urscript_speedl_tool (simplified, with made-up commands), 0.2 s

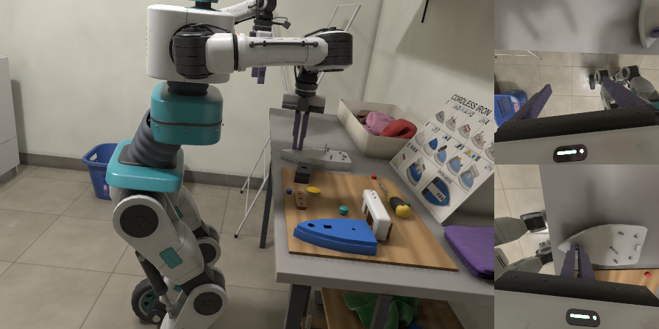R 203 400 1242, 0 100 -3, 98 -1 -22, 8. L 63 240 1530, 0 100 0, 14 0 -99, 128. Base. Camera 451, 4 36 93, 100 -10 0

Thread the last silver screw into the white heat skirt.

right: speedl(in_tool([0.000, 0.000, 0.020, 0.00, 0.00, 0.00]), a=5)
right: rq_move(254)
left: speedl(in_tool([0.000, 0.000, 0.000, 0.00, 0.00, 0.00]), a=5)
left: rq_move(0)
set_base([0.000, 0.000, 0.00])
